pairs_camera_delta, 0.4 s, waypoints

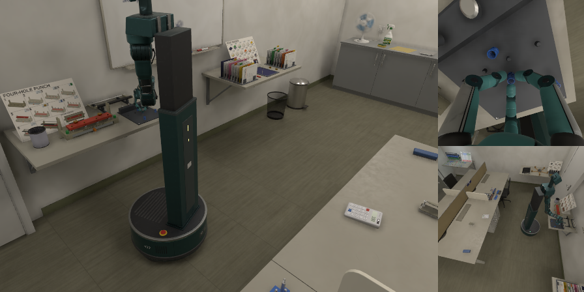R -543 -258 2193, -2 85 52, 98 12 -16, 19, tips 0 -18 153, 15 9 152, -16 9 152. Base. Camera 950, 2 -86 -52

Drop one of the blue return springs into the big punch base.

position x=+0 y=+0 z=+1 rotation rx=+0.1 ry=+0.0 rz=+0.0 grip=-9 thumb thumb_x=+0 thumb_y=+5 thumb_z=+0 index index_x=-4 index_y=-2 index_z=+0 middle middle_x=+4 middle_y=-2 middle_z=+0 | base forward=+0 left=+0 turn_left=+0.0
